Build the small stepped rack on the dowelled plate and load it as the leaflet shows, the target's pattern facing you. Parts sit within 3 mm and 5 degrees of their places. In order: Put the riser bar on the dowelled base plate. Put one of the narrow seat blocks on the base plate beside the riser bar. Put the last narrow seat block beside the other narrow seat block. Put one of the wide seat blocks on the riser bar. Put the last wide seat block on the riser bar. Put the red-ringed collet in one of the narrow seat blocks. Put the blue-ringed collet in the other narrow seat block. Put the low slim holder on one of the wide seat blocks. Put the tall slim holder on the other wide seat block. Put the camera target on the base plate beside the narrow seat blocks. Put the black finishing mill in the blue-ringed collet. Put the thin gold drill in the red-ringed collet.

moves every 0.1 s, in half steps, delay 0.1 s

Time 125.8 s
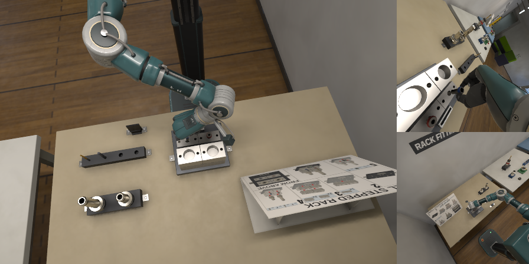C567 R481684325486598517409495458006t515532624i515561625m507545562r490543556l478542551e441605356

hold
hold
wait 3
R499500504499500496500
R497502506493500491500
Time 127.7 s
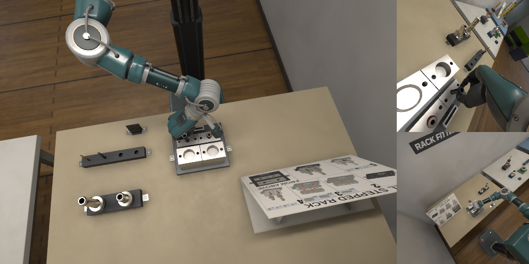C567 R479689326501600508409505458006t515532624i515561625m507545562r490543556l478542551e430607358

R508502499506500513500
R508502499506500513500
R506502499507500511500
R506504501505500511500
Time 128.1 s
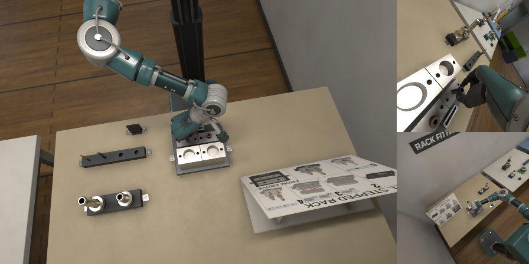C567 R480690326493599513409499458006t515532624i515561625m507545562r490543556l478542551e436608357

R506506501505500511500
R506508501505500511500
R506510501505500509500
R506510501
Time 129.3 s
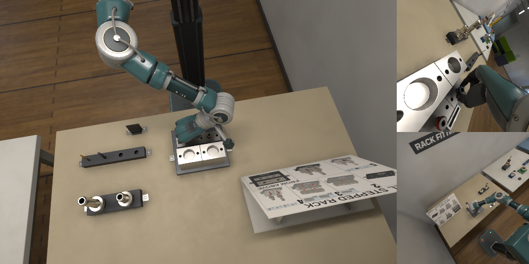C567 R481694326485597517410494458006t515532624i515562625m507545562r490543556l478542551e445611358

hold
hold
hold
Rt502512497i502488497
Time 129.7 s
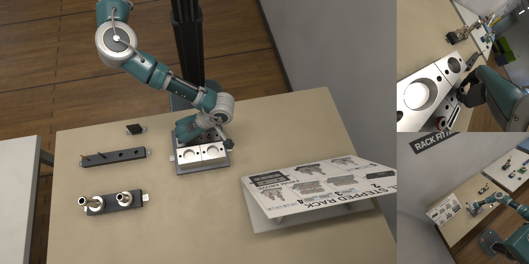C567 R481694326485597517410494458006t515532624i515562625m507545562r490543556l478542551e445611358

R502498502t501505499i501495499
Rt500499500i500500499
Ri500501500
Rt500498500i500501500
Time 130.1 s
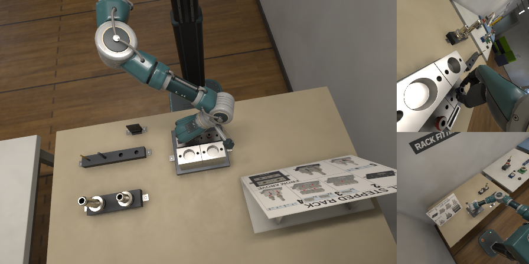C567 R481694326485597517410494458008t515531624i515563625m507545562r490543556l478542551e445610358

R502498502500500502500t500498500i500502500
Rt500495500i500504500m500500501
Rt500494500i500506500m500499505r500497503l500499501
Rm499499506r500498506l500498505
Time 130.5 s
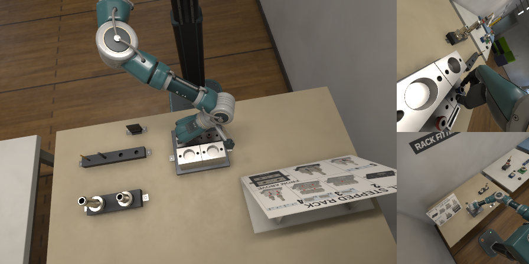C567 R481694326484597517410493458013t515527624i515567625m507544563r490542556l478541551e445611358

Rm499500506r500499505l500499504
R500488502m500500506r500500503l501499506
R500474502m500500505r500501504
R494460499500496500500l501499504
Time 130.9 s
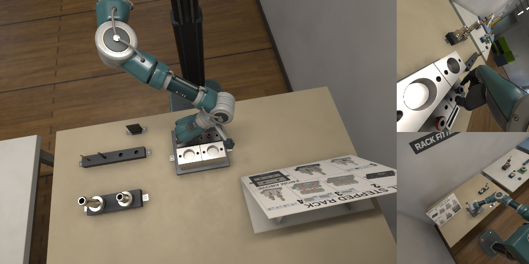C567 R481692325484597517410493458018t515524624i515570625m506543571r490540562l478539557e445610358

R488454496500492498500m500500502r500500502l500500502
R483456494498492498500r500500502l500500501
R482464496498492498500
R488476498r500499501
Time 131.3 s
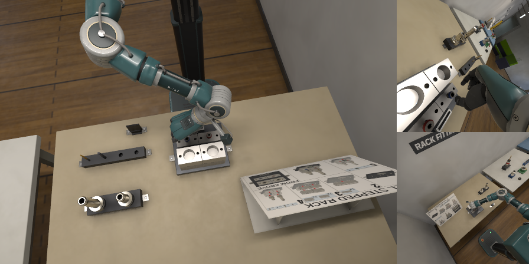C567 R478684324485598516412494454018t515524624i515570625m507543574r490541565l479539560e439605356

hold
hold
hold
hold
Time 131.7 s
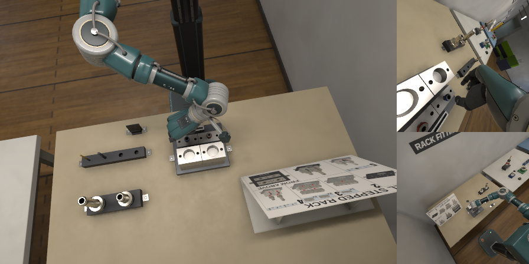C567 R477682324485598515412494452018t515524624i515570625m507543574r490540566l479539560e436603356

hold
R502500502
hold
R502500502
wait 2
Rt500499500i500501500
Rt500493501i500508501m499500508
Rt500481502i501519502m498508528
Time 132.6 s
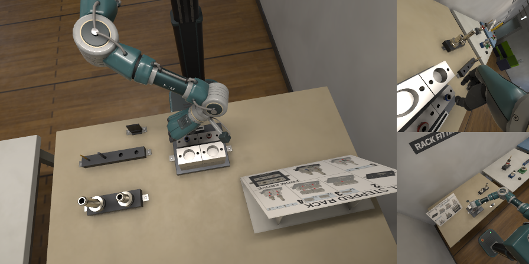C567 R477682324485598515412494452019t515523624i515571626m506543574r490540566l479539560e436604356

Rt500472500i504528500m498535546
Rt500472497i505523498m498556539
Ri507515497m501552520
Rm503527503
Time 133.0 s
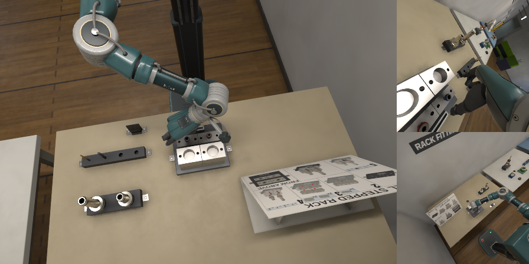C567 R477682324485598515412494452086t515493624i520601626m504587625r490540566l479539560e436604356

Rm502512500
hold
hold
R483496494498496500500t500510502i500495501m500493500
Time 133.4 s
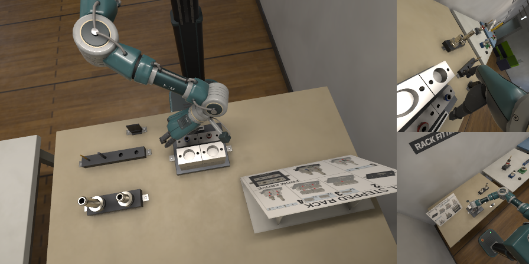C567 R477682324485598515412494452096t515488623i524605624m506606626r490540566l479539560e436604356

R464492485498490500500t500516502i500489501m500488500
R443488474496480497500t500516501i500488501m500489500
R434488467497470495500t500511500i500489500m500489500
R429486460495464493500t500510500i500490500m500488500
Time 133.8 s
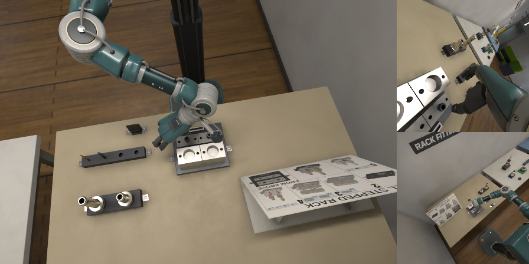C567 R469681320485598512417494444074t515504625i524593626m506594626r490540566l479539560e430601356

R431484456495462493500t500506500i500490500m500489500
R436486453495462493500t500507500i500500499m500499500e421464517
R438486449495462491500t501519498i500495500m500495499r500501498l500500498e427466520
R439486445497462492500t500499500i500500499m500499500r500501500l501500500e434470521
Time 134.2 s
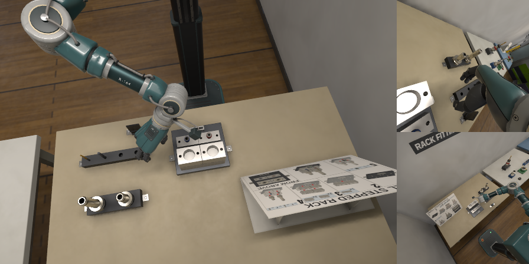C567 R455678310487599506435496424056t515514625i524585625m506585626r490540566l479539560e413595358

R439486443497462492500t501509499i500491500m500491499r500500499l500500499
R444488442497462492500t500491500i500499500m500499500r500500501l500500501
R446488440497462492500m500501500
R451490435497462492500
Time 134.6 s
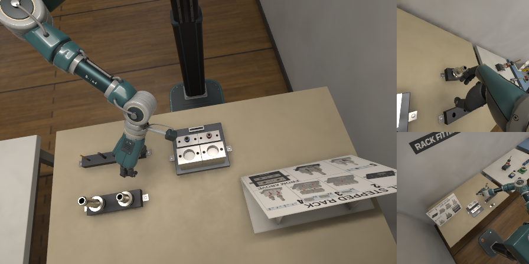C567 R443676298492600502457498410047t515518624i524580625m506579625r490540565l479539559e400590363

R453490433499462490500
R457494431499464490500e489494505
R459496432499468492500e500496500
R468506437499476494500e518506490
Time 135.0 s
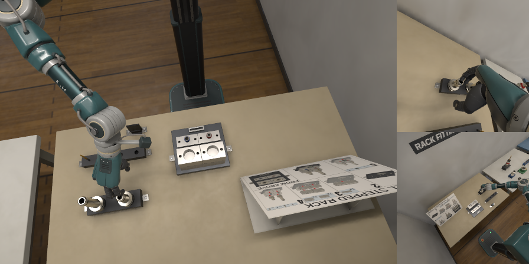C567 R434675284497600501482500402054t515513624i524581625m506581625r490540566l478539560e394588366

R477514448499484496500
R490518470
R499512490
R502506502
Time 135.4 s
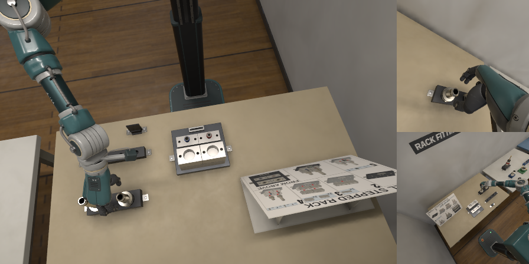C567 R430678274500600501492501400054t515513624i524581625m506581625r490540566l478539560e398590364

hold
hold
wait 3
R503498505
hold
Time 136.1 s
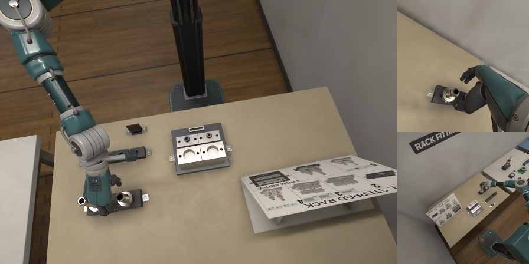C567 R429678274500600500491500400054t515513624i524581625m506581625r490540566l478539560e398590364

R503498505
hold
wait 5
R500508502t500506500i500495500m500495500
R500522500
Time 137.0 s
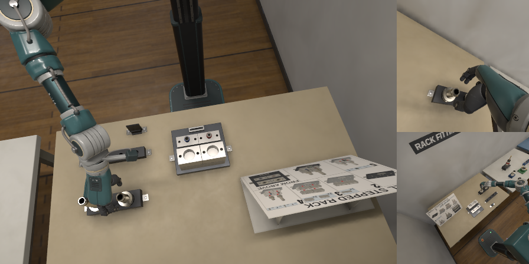C567 R430678274500600500491500400053t515513624i524581625m506581625r490540566l478539560e398590364

R500542498i500495500m500495500
R500552498t500504500i500495500m500495500
R500548502t500503500i500495500m500495500
R501532504t500503500i500495500m500495500
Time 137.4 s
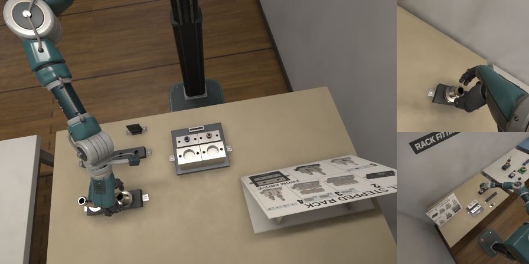C567 R429687273500600501491501400040t515519624i524574625m506574625r490540566l478539560e401595363

R501514504t500503500i500495500m500495500
Rt500504500i500495500m500495500
Ri500495500m500495500
Rt500504500i500495500m500495500
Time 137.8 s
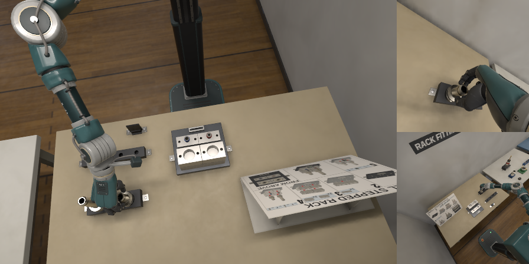C567 R429690273500600500491500400029t515523624i524567625m506568625r490540566l478539560e403598363

Rt500504500i500495500m500495500
Rt500504500i500495500m500495500
Rt500499500i500499500m500495500
Rt501512497i499494498m500495498r500500499l500500499
Rt502526492i498488496m500490495r500500497l501500497
Rt503531489i498486495m499488493
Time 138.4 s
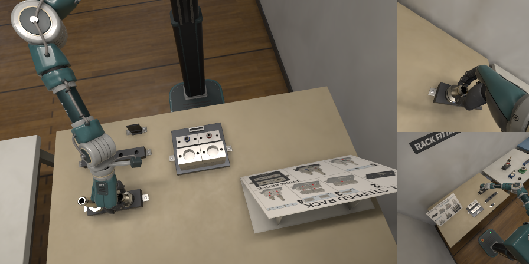C567 R429690273500600500491500400022t515525624i524563626m506562626r490540565l478539559e403598363

Ri498486495r500500497l501501497
Rt503530489i498484495m500486494r500500497l501500498
Ri497484494l500500498
R503492505t503531488i497483494m500486494r500500497l500500498
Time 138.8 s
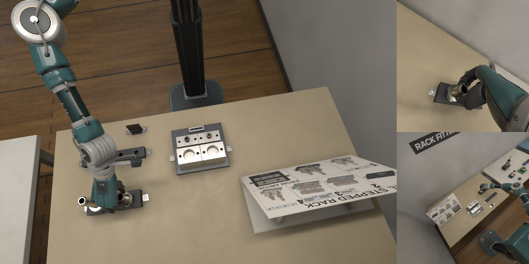C567 R429690273500600500491500400019t516528624i524562625m505561625r490540562l479540556e403598363

R503482505
R503466505t503533487i496482493m499485493r500501497l500501498e492478497
R502448502t504534486m499484492l500501498
R511432508
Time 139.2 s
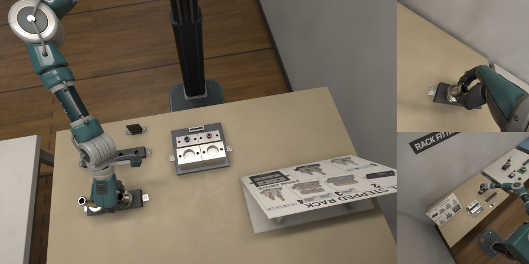C567 R429689273500600500491500400019t515528624i525562626m506561625r491541559l479540553e402597363

R526416518i497481492r499501499l500501499
R548410531
R569420544
R583436554r500501499l500501499e499466496
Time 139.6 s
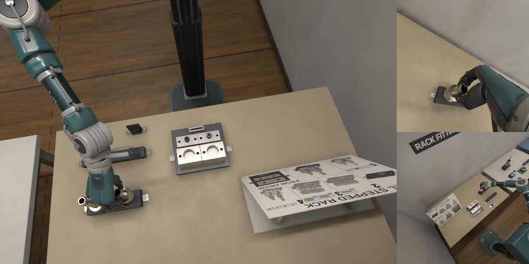C567 R433674276500600500491500400019t515528624i524562626m505561625r490542557l478541552e396588365

R591448557e507472493
R593456559e516480488
R594462562e518486488
R596464562e527486484
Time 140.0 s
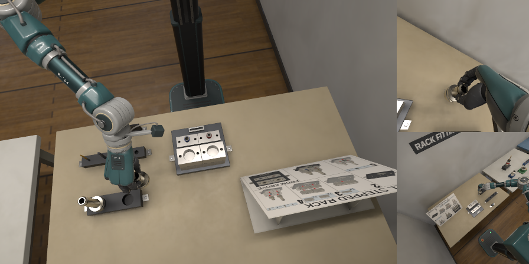C567 R450664287500600500491500400019t515528624i524562626m505561625r490543556l478542551e396582364

R594470562e537492479
R596474562e539494479
R596482564e545498478
R587492559e552502477
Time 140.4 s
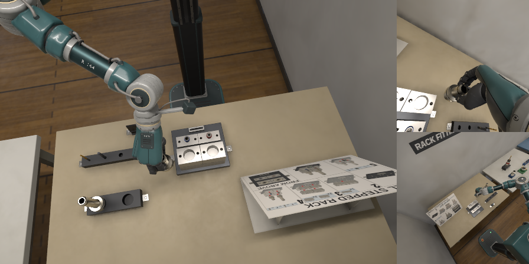C567 R469658299500600500491500400019t515528624i524562626m505561625r490543556l478542551e403580361

R570504546
R544512528
R520510515
R505506505
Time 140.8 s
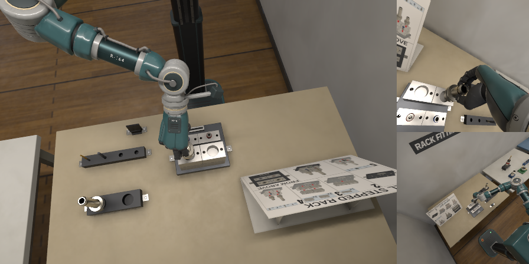C567 R484660308500600500491500400019t515528624i524562626m505561625r490543556l478542551e411582357

hold
hold
hold
hold
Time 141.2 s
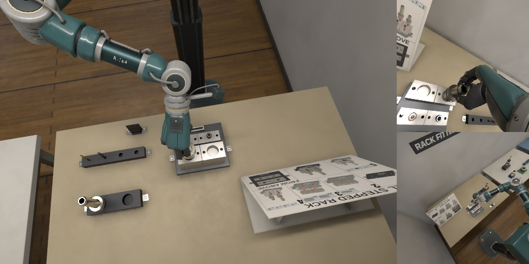C567 R484661308500600500491500400019t515528624i524562626m505561625r490543556l478542551e412583357

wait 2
R501496504
R501500504
R501504504
R501504504
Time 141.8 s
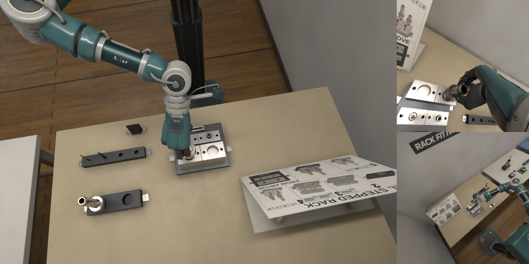C567 R484662308500600500491500400019t515528624i524562626m505561625r490543556l478542551e412583357

R501504504
R503504505
R503506505
R501506504
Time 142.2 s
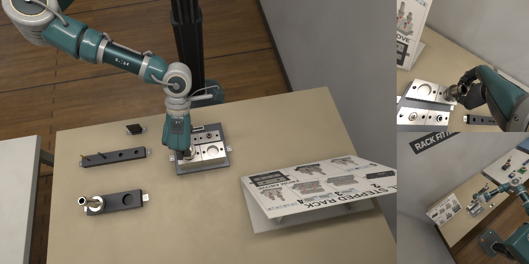C567 R484664308500600500491500400019t515528624i524562626m505561625r490543556l478542551e412584357

R502506502
R502504502
R502504502
R501506504
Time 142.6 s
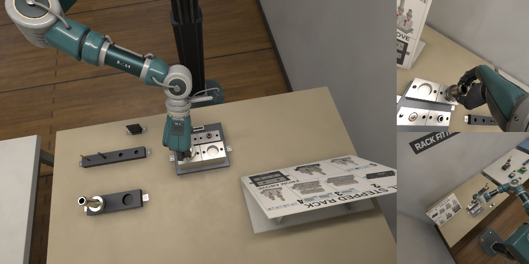C567 R484666308500600500491500400019t515528624i524562626m505561625r490543556l478542551e413586357

R501506504
R503506505
R502506502
R502506502e504502499
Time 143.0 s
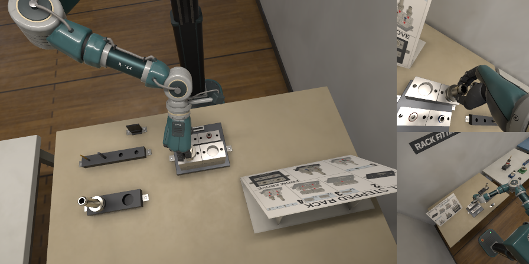C567 R484668308500600500491500400019t515528624i524562626m505561625r490543556l478542551e413587357

R502506502e504500499
R503504505e504502499
R501504504e502506500
R501506504e502506500
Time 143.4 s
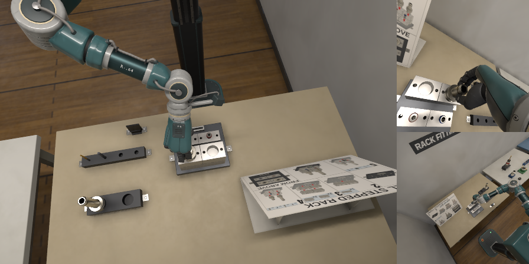C567 R484671308500600500491500400019t515528624i524562626m505561625r490543556l478542551e414588357

R502506502e502506500
R501508504e502508500
R501510504e502508500
Re502508500
